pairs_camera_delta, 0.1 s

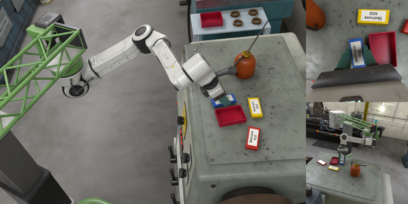R 272 -14 1184, 56 45 70, 22 73 -65, 39. Camera 943, -11 -65 -75

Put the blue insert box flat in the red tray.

position x=-1 y=-7 z=-27 rotation rx=+0.1 ry=+0.5 rz=+0.6 grip=-5
